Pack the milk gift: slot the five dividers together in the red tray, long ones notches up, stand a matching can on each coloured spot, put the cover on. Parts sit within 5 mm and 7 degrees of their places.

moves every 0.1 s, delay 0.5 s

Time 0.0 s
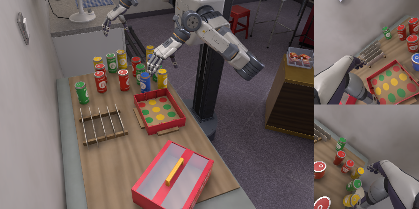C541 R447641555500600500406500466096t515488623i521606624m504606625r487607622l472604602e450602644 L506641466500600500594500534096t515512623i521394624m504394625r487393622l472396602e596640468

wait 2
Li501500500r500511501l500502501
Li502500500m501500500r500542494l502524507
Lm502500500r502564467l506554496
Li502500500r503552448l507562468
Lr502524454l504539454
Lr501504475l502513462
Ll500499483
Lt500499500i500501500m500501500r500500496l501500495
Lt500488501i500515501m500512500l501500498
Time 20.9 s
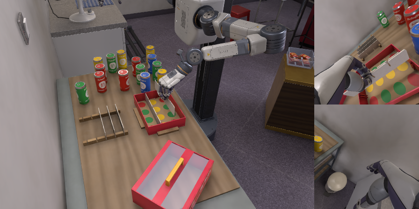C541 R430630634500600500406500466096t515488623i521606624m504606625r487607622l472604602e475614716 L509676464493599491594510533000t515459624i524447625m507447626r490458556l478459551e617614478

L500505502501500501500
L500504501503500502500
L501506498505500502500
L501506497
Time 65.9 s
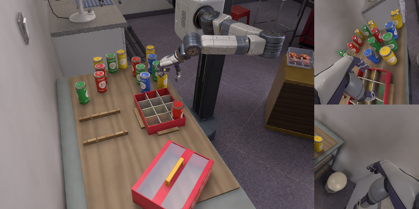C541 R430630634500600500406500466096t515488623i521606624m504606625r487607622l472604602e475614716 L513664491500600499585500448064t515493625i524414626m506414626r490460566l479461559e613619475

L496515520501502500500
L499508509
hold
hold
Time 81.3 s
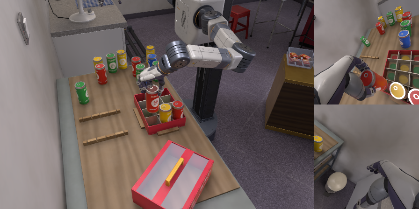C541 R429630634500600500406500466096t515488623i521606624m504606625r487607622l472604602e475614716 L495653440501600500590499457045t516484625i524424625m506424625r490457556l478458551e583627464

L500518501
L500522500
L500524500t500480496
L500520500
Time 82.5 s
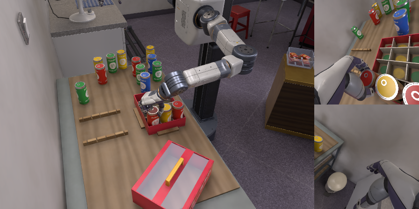C541 R429630634500600500406500466096t515488623i521606624m504606625r487607622l472604602e475614716 L495679440501600500590499457045t516483625i524424625m506424625r490457556l478458551e587629464

Lt500503500i500497500m500497500
Lt500504500i500495500m500495500
Lt500509500i500490500m500490500r500502504l501502502
Lt500507500i500493500m500493500r500501503l500501503
Lt500504500m500496500r500502507l501502505
Lr500500504l500501503
Lt500499500r500501503
L500497500r500500502l500500502
L500486500r500500502
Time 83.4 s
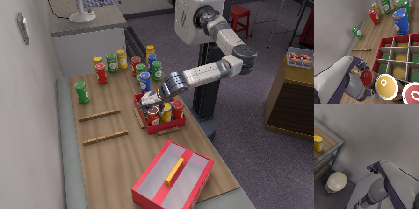C541 R429630634500600500406500466096t515488623i521606624m504606625r487607622l472604602e475614716 L495679440501600500590499457060t515491625i524416625m506416625r490458558l479459552e587630464

L499474502r500500502
L497468513r500500502l500500502
L495470526
L493479539r500501501
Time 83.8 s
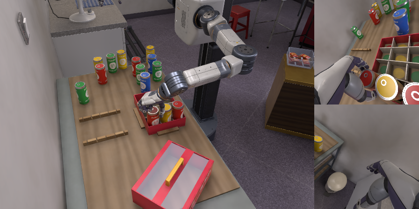C541 R429630634500600500406500466096t515488623i521606624m504606625r487607622l472604602e475614716 L495679440501600500590499457064t515493625i524414625m507414625r490459562l478460556e587629464

L490488549r500501501
L489495553
L489498554
L490499553
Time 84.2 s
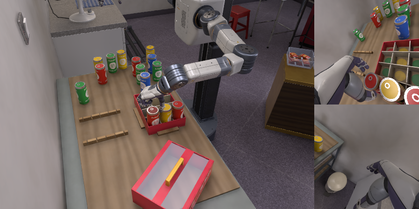C541 R429630634500600500406500466096t515488623i521606624m504606625r487607622l472604602e475614716 L494669444501600500590500457064t515492625i524414625m507414625r490459565l478460558e588628465

L490499554
L489499553
Re500500499 L489500553e486502497
L489501553
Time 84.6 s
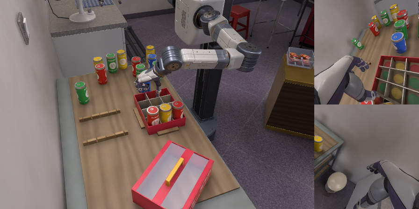C541 R430630634500600500406500466096t515488623i521606624m504606625r487607622l472604602e475614716 L490664463501600499590499457064t515492625i524414625m507414625r490460566l478460559e590627465

L489501554
L490503553
L490504553
L490507553
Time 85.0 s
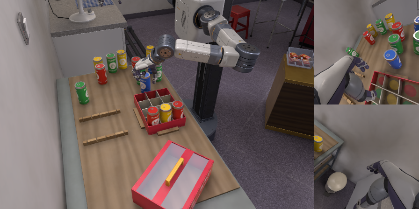C541 R430630634500600500406500466096t515488623i521606624m504606625r487607622l472604602e475614716 L486664485501600500590499457064t515492625i524414625m507414625r490460566l478460559e586628464

L490510551e462509500
L492514541e469507501
L494515528
L498511514
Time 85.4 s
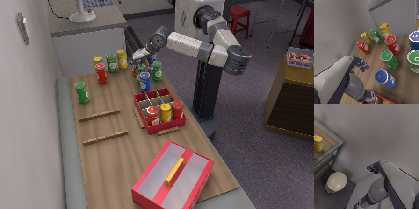C541 R430630634500600500406500466096t515488623i521606624m504606625r487607622l472604602e475614716 L482665507501600499590499457064t515492625i524414625m507414625r490460566l478460559e575631463

L500505505
hold
hold
hold
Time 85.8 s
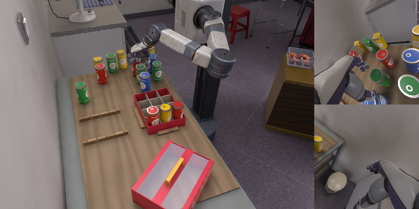C541 R429630634500600500406500466096t515488623i521606624m504606625r487607622l472604602e475614716 L478669526501600500590499457064t515492625i524414625m507414625r490460566l478460559e562634463

L499508499t500498500i499502500m500501500
L500516499t500492500i499505500m500504500r500499498l501500499
L500520499t500497500i499502500m500502500r500499500l501501500
L500519500500500501500t500490499i500505500m500506499r500500498l501500499
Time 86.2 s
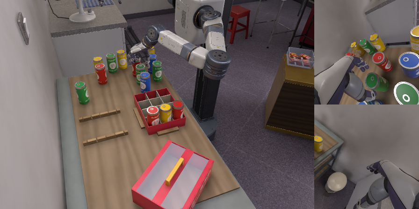C541 R430630634500600500406500466096t515488623i521606624m504606625r487607622l472604602e475614716 L478671528500600500590500457064t515492625i524414625m507414625r490460566l478460559e561635463

L500512500t500502500i500499500m499500500r500500501l500500501
Lm500499500
Lt499505500i500498500
Lm500499500
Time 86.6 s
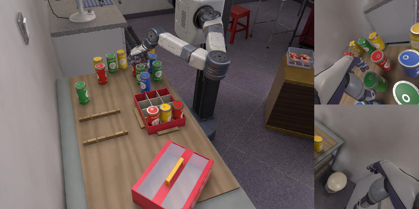C541 R430630634500600500406500466096t515488623i521606624m504606625r487607622l472604602e475614716 L478676528501600500590499457056t515487625i523417625m506416625r490459565l479461559e562637464

Lt500501500
Lt500495500i500505500m500505500
L500501500
Lt500495500i500505500m500505500
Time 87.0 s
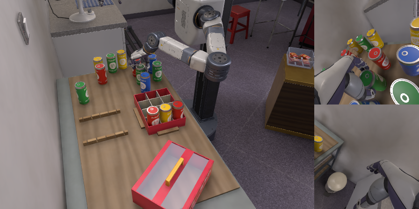C541 R430630634500600500406500466096t515488623i521606624m504606625r487607622l472604602e475614716 L478679528500600500590500457058t515489624i523417625m506416625r490459566l479461560e562638464

Lt500496500i500505500m500505500
Lt500496500i500505500m500505500
Lt500498500i500501500m500501500
Lt501490499i500503500m500503499r500500498l500500498
Lt501483497i499506499m500506498r500500497
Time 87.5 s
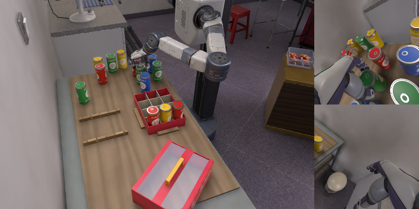C541 R429630634500600500406500466096t515488623i521606624m504606625r487607622l472604602e475614716 L478680528500600500590500457048t515485625i524422625m506422625r490459566l479461560e562638464

Lt501481497i499508499m500508498l501500497
Lt501480496i499511498m500510497r500500497
L499492500r500500497l501499498
L499479500l500500498
L499463500m500510498r500500497l500500498
L500451500
L502445498r500500497l500499498
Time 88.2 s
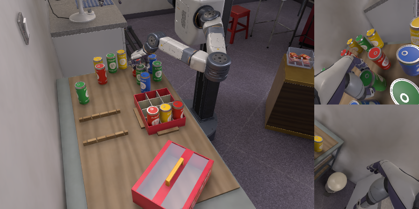C541 R430630634500600500406500466096t515488623i521606624m504606625r487607622l472604602e475614716 L478680528500600500590500457045t515483624i523423626m506423625r490460563l479461557e562638464

L504445494
L510452484
L518463471r499499498l500499498
L525475461
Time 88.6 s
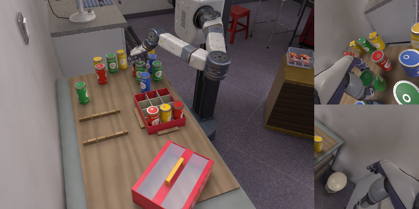C541 R429630634500600500406500466096t515488623i521606624m504606625r487607622l472604602e475614716 L478670528500600500590500457045t515483624i524424625m506423625r490460560l479460555e560634463

L528487456
L529496454r500498499
L529499453
L529500452
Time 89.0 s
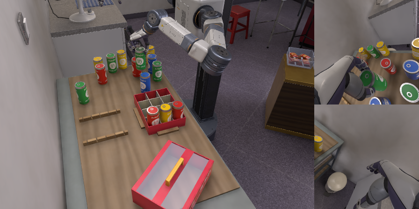C541 R429630634500600500406500466096t515488623i521606624m504606625r487607622l472604602e475614716 L480649524500600500590500457045t515483624i524424625m507423625r490460558l479459553e564628463

L529499453
L529499454
L529500453e534496512
L529501453e528499512
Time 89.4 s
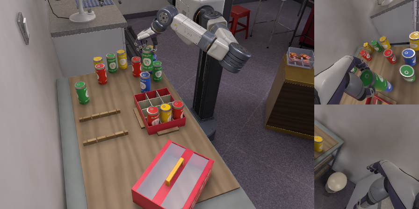C541 R430630634500600500406500466096t515488623i521606624m504606625r487607622l472604602e475614716 L492645505500600500590500457045t515483624i524424625m507423625r490458556l478458551e586626464

L529502453
L527504458
L522505466
L514505478
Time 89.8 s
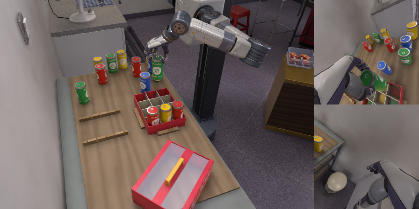C541 R430630634500600500406500466096t515488623i521606624m504606625r487607622l472604602e475614716 L504644486500600500590500457045t515483624i524424625m507423625r490457556l478458551e603622470

L506502490
L501500498
hold
hold
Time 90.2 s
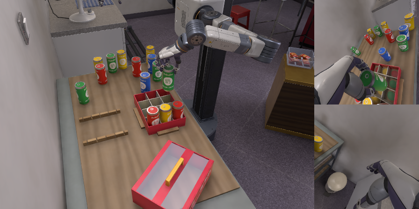C541 R430630634500600500406500466096t515488623i521606624m504606625r487607622l472604602e475614716 L515646468500600500590500457045t515483624i524424625m507423625r490457556l478458551e611622474

hold
L500511500
L501524500499500500500
L501535500
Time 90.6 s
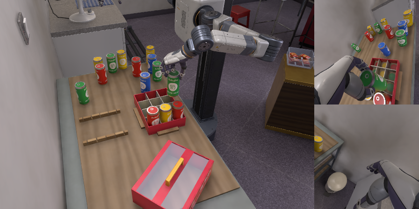C541 R429630634500600500406500466096t515488623i521606624m504606625r487607622l472604602e475614716 L517647464500600500590500457045t515483624i524424625m507423625r490457556l478458551e612622474

L501538500
L500534500
L500525501500500501500
L500518501
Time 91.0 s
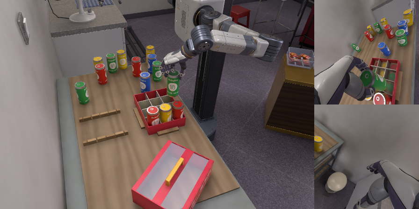C541 R429630634500600500406500466096t515488623i521606624m504606625r487607622l472604602e475614716 L517650464500600500590500457045t515483624i524424625m507423625r490457556l478458551e613621475

L500516500
L501520500
L500524500
L500522500
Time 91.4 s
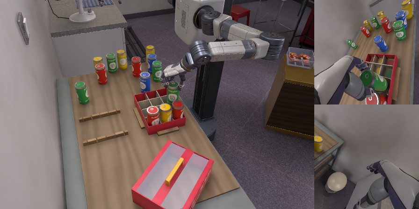C541 R429630634500600500406500466096t515488623i521606624m504606625r487607622l472604602e475614716 L517665464500600499590500457045t515483624i524424625m507423625r490457556l478458551e615620476

L500517500
L500509501
L500502501
Lt503480496
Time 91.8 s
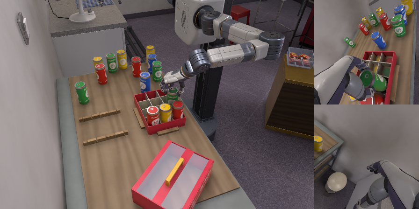C541 R429630634500600500406500466096t515488623i521606624m504606625r487607622l472604602e475614716 L518673464499600499590500457045t515483624i524424625m507423625r490457556l478458551e615620476

hold
hold
L500501500t501490499i499505500m500505499
Lt499500500i500501500m500500501
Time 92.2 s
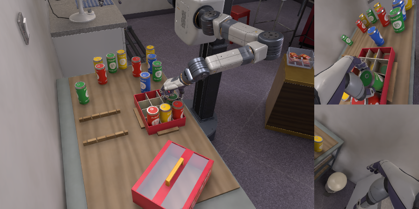C541 R430630634500600500406500466096t515488623i521606624m504606625r487607622l472604602e475614716 L517679464499600499590500457045t515483624i524424625m507423625r490457556l478458551e615620476

Lt499502500i500498500m500498500
Lt499504500i500496500m500496500
Lt500508500i500491500m500491500r500501502l500501501
L500500500t500508500m500493500r500503503l500501504
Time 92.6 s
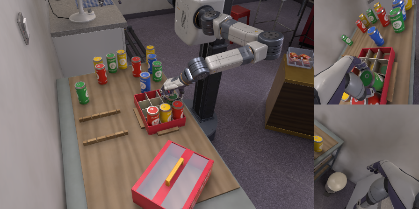C541 R430630634500600500406500466096t515488623i521606624m504606625r487607622l472604602e475614716 L517679464499600499590500457045t516483624i524423625m507423625r490457556l478458551e615620476

Lt500505500i500495500r500502506l500501503
Lt500501500r500501504l501501505
Lr500500503l500500503
Lr500500502l500500503
L500493500r500500502l500500502
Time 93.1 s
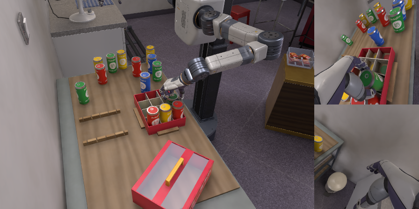C541 R429630634500600500406500466096t515488623i521606624m504606625r487607622l472604602e475614716 L517679464499600499590500457058t515490625i524417626m507416626r490458557l478459552e615620476

L500480500r500500502
L495469505r500500502
L487465513r500500502l501500501
L477471523r500500502
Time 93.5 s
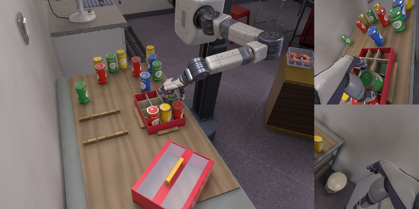C541 R429630634500600500406500466096t515488623i521606624m504606625r487607622l472604602e475614716 L517679464499600499590500457063t515493625i524414626m507414626r490460562l478460557e615620476

L468483531l501501501
L462494537
L461499539
L461500539
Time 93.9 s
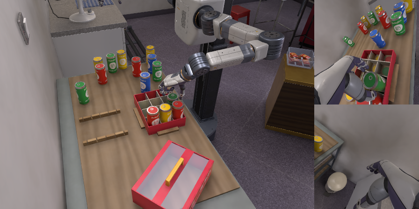C541 R430630634500600500406500466096t515488623i521606624m504606625r487607622l472604602e475614716 L516670465499600499590501457063t515492625i524414626m507414626r490460564l478460558e614620476

L461500539501500500500
L461500539
L460500539
L461501539e449509491
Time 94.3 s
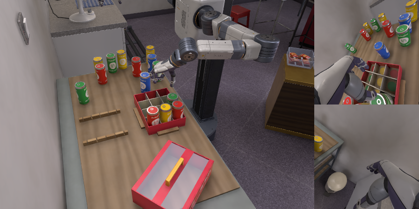C541 R429630634500600500406500466096t515488623i521606624m504606625r487607622l472604602e475614716 L503664478500600499590500457063t515492625i524414626m507414626r490460566l479461560e603623470

L461501539e446506495
L462502538
L462504538
L461505538
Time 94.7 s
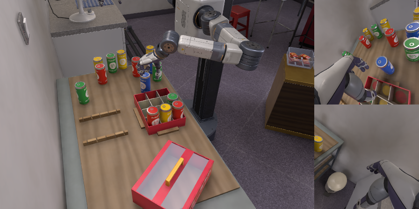C541 R430630634500600500406500466096t515488623i521606624m504606625r487607622l472604602e475614716 L487664494500600500590500457063t515492625i524414626m507414626r490460566l479461560e584628464

L461508538
L467512534500500500500
L476516525
L486514514
